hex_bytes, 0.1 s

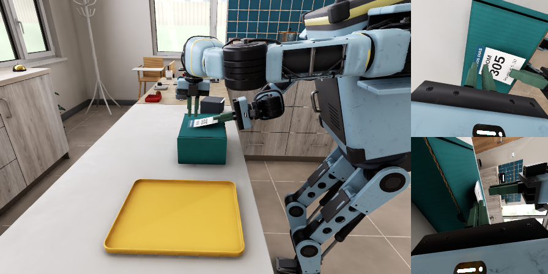R 46 307 826, -97 25 1, -25 -97 2, 0. L -43 285 827, -4 100 1, 100 4 -2, 12. Base. Camera 430, 1 42 91, 100 -1 0

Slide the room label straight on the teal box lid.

800800800800800800FF27FE8018697DF7EB7FEE43800800800
